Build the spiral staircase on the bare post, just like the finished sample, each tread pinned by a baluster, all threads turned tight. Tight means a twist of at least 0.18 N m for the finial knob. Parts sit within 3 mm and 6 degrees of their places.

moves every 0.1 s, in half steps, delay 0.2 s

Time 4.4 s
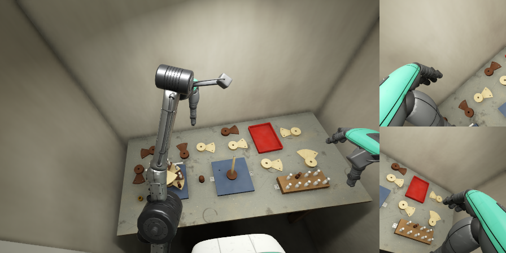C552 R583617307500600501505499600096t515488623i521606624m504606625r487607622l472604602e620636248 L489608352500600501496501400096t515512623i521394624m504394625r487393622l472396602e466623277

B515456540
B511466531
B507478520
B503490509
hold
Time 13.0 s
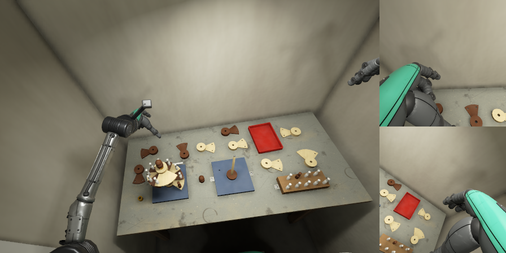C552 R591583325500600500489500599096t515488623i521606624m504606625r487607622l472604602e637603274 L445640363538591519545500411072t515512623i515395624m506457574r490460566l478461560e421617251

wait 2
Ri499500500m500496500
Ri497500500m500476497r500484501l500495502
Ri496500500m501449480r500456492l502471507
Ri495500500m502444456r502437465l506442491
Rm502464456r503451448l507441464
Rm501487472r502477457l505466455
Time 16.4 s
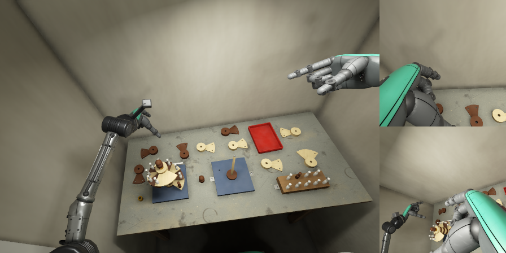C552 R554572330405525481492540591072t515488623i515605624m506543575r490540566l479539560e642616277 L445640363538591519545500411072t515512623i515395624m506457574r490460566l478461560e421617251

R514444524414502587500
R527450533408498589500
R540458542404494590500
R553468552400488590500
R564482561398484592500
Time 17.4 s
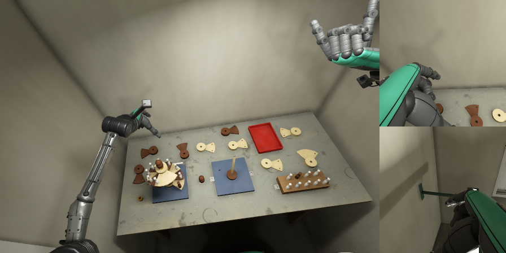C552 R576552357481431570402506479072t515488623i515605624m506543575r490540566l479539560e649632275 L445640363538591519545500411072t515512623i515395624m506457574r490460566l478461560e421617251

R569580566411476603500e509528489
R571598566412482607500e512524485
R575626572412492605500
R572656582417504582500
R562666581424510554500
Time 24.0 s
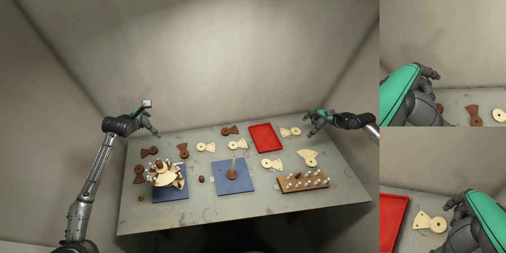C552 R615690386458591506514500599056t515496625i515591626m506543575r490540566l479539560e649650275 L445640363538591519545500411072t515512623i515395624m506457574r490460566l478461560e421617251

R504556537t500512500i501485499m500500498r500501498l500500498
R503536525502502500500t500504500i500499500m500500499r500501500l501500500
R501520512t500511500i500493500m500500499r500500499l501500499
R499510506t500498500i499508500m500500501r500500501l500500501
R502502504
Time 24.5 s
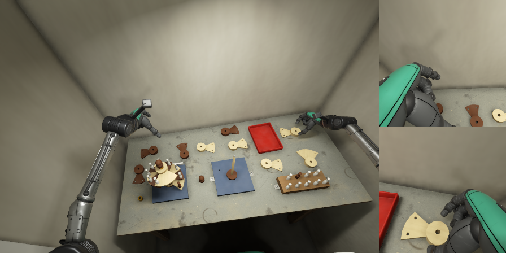C552 R616707398458591506515500599035t515510625i516577625m506543573r490540565l478539559e637656286 L445640363538591519545500411072t515512623i515395624m506457574r490460566l478461560e421616251

Rl500500501
hold
hold
hold
R500516496
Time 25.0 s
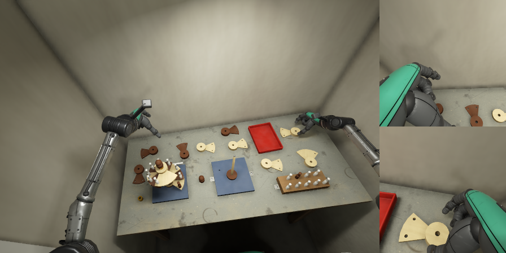C552 R616708399458591507515500599041t515508625i515585625m506543574r490540566l479539560e635657287 L445640363538591519545500411072t515512623i515395624m506457574r490460566l478461560e421616251

R501534494
R500536496
R500528498
R500516500
R500510500
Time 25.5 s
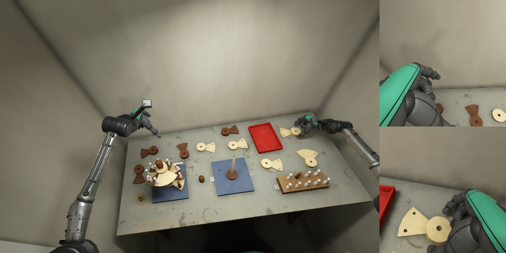C552 R616714398458591507515500599041t515508625i515585625m506543574r490540566l479539560e635659287 L445640363538591519545500411072t515512623i515395624m506457574r490460566l478461560e421616251

hold
hold
hold
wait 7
Rt500503500i500497500 L493520505t500497501i500508502
Rt500508500i500491500 L485544512t500492502i500514502
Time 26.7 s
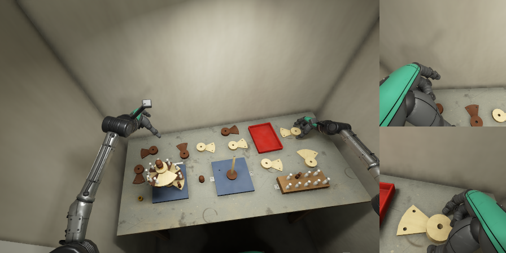C552 R616716398458591507515500599041t515508625i515585625m506543574r490540566l479539560e634660287 L445640363538591519545500411072t515512623i515395624m506457574r490460566l478461560e421616251

Rt500512500i500487500 L474570519t500489501i500516501
Rt500506500i500493500 L469586525t500488501i500512500
Rt500507499i501492499m500500499r500500499l500500499 L465596526t500490500i500504500
Rt501520496i502480496m500500497r500500497l500500497 L465598526t500493500e502526516
Rt503533491i504468491l501500497 L465598526t500493501i500510500m500500499r500500499l501500499
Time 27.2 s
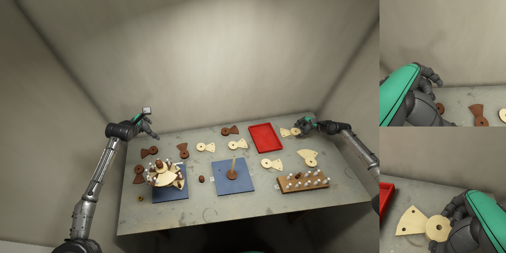C552 R616716398458591507515500599030t515516625i515577625m506543574r490540566l479539560e634660287 L441653367538591519545500411052t515501625i515412625m506457574r490460566l478461560e420621252

R500496500t503533490i504467489m500500497r500500497 L467596527t500500499i500501500m500499500r501500500
R500476500t503535489i505465488m500500497r500500497l501501498 L467598527t500498500i500501500
R498454498t503533490i505467489m500500497l501501498 L465598526500500500500t500500499r500500501
R487430493t502530492i505469491m500500497r500500497l500500498e527464489 L465598526t500496500i500506500
R472418483t502527493i505472493m500500497r500500497l500500498e534460484 L467596527t500485499i501517498m500501497r500499498l500499498
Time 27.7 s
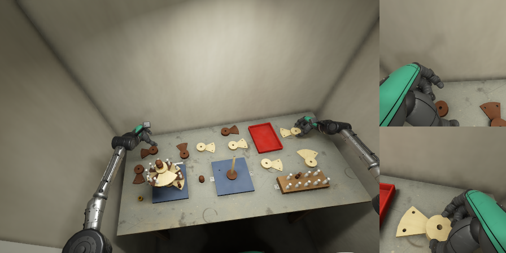C552 R616714398458591507515500599026t515518624i514575625m506543570r490540562l479539556e635660287 L431679374538591518545500410043t515494625i515415626m506456574r490460566l479461559e421631258

R449424468t501523494i504475494m500500497l500500498 L469588525t500497500i500502500m500501500r500499500l500499500
R428440456498502500500t501520496i503478496m500500497r500501497l500501498 L472574521t500502500i500493500l500500501
R417450451t501518496i502480496m500500497l500501498 L480554516r500500501
R415456449t502518497i503481496m500501498 L489536511
R413458448500500500500t502517497m500501498r500501499l500501499 L493518505
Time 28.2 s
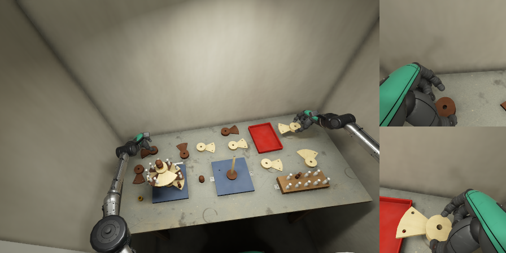C552 R608697393458591507515500599027t515518624i515576625m506544566r490540559l479540553e643651281 L423701380538591518544499410030t515486624i515424625m506457573r490459565l479460559e428644268

R413458448500502500500t502518497l500501499 L496508504
R413456448t502521496i502479495r500501499
R413456448t502524495i502477495r499501499e497484506 L500502500
R413460448498500502500i502476494e493484511
R415458449498502500500i503477494e486486517
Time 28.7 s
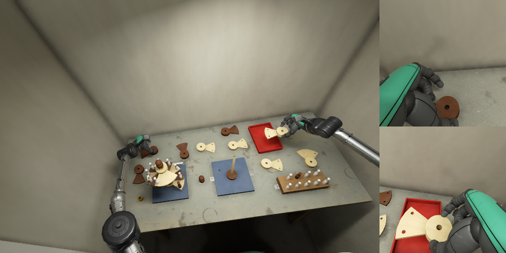C552 R584685378459591508518499598028t515517624i515575625m506545563r490542557l478542551e647648278 L421709382538591519544500410040t515491625i515415626m506457574r490460566l479461560e431648271

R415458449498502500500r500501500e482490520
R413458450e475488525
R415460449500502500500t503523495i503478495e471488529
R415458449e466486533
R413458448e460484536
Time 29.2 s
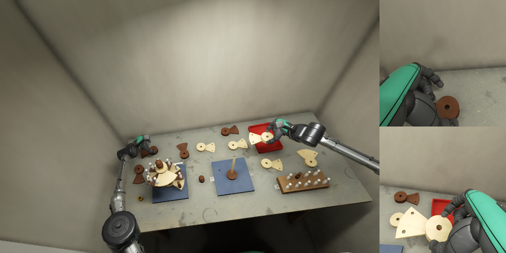C552 R561674364459591508519500598028t515517624i515575625m506545563r490543556l478542551e643645283 L421709382538591519545500410040t515491625i515415626m506457574r490460566l479461560e432648271

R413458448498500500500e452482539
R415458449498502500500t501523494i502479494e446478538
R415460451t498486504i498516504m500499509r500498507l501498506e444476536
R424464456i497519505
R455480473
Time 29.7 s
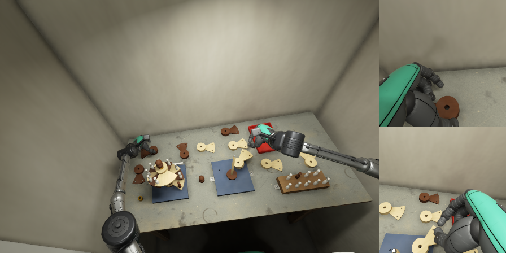C552 R538663350460591508521501598000t517539620i518553620m506545563r490543556l478542551e631640292 L421709382538591519545500410040t515491625i515415626m506457574r490460566l479461560e431648271

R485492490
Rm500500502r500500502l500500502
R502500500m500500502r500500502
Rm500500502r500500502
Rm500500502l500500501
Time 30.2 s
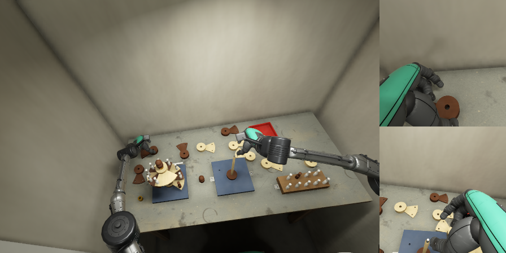C552 R528658344460591508521501598022t515521625i515572625m506543572r490541563l479540557e623637297 L421709382538591519545500410040t515491625i515415626m506457574r490460566l479461560e431648271

R508502499t500496500i500504500r500499501
R528508497500496498500t500491500i500509500
R553514496500492496500t500488500i500512500l501499501
R577520494499490494500
R591524492499488494500
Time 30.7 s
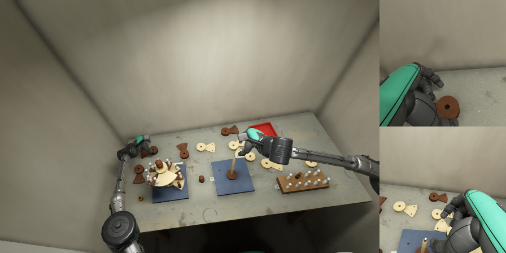C552 R530659343460591508520500598027t515517625i515576625m506543574r490540566l478540559e626638295 L421709382538591519545500410040t515491625i515415626m506457574r490460566l479461560e431648271

R597526492499486494500
R598526490499486494500e576506428
R598528490499486492500e571502423
R597526492501486492500e563504420
R599526493501486494500e555504415
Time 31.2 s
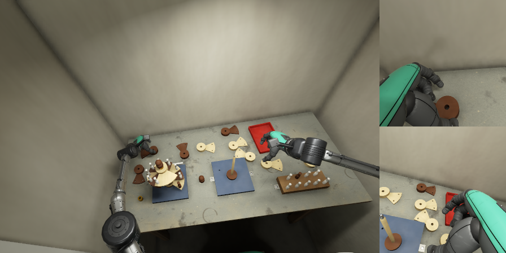C552 R554665342464593503509500600041t515508625i515585625m506543574r490540566l479539560e645641281 L421709382538591519545500410040t515491625i515415626m506457574r490460566l479461560e431648271

R600526491499486494500e547498417
R600526491499486492500
R591526492499488492500
R581522495501490494500
R565518495500490496500
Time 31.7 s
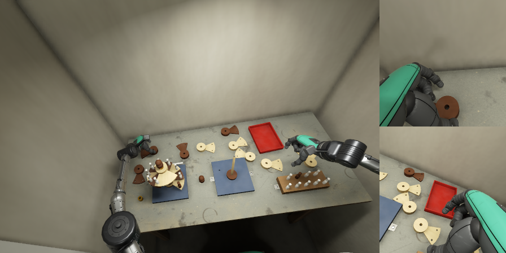C552 R580673339470595499496500600041t515508625i515585625m506543574r490540566l479539560e659641259 L421709382538591519545500410040t515491625i515415626m506457574r490460566l479461560e431648271

R545512497
R525506497500496498500
R512504499
R506502501
hold
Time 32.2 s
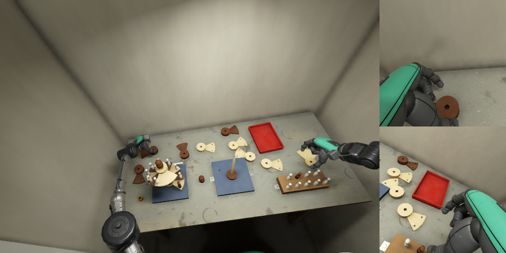C552 R595677338473596497489500599041t515508625i515585625m506543574r490540566l479539560e663640248 L421709382538591519545500410040t515491625i515415626m506457574r490460566l479461560e431648271

hold
hold
R483510508500498500500
R466522520500496502500
R446536532497494506500 L500500502
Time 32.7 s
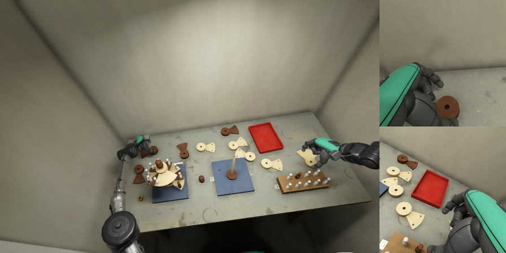C552 R596677338474596497489500599041t515508625i515585625m506543574r490540566l479539560e663640247 L421709382538591519545500410040t515491625i515415626m506457574r490460566l479461560e431648271

R433546541499492508500
R425552544499492508500
R423552546499492508500
R421552546499492510500e460522570
R421552546499492510500
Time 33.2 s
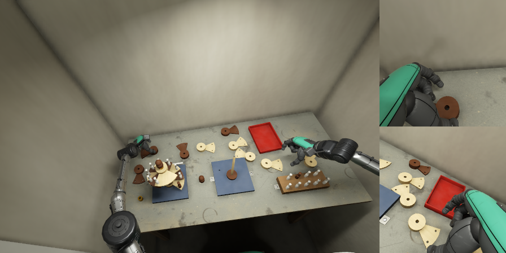C552 R580688348469595494482501598041t515508625i515585625m506543574r490540566l479539560e658645261 L421709383538591519545500410040t515491625i515415626m506457574r490460566l479461560e431648271

R423550546501492510500
R425552546499492508500
R431548541499494508500
R442540536499496506500
R459528526502496504500
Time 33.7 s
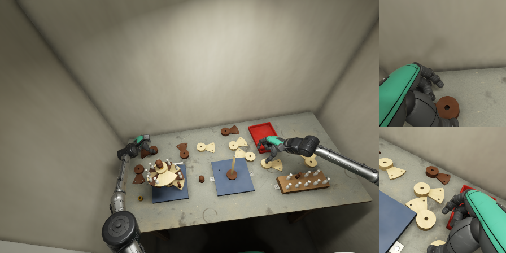C552 R559702360462592489474501597041t515508625i515585625m506543574r490540566l479539560e645652279 L421709383537591519545500410040t515491625i515415626m506457574r490460566l479461560e431648271

R472516517502498504500
R485510508
R494504503
hold
R500500500
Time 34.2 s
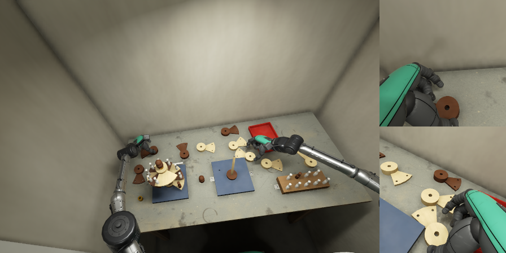C552 R550707365459591488472500596041t515508625i515585625m506543574r490540566l479539560e636657286 L421709383538591519545500410040t515491625i515415626m506457574r490460566l479461560e431648271

R500500500500498500500
hold
R500498500500500500500
hold
hold
R504520498
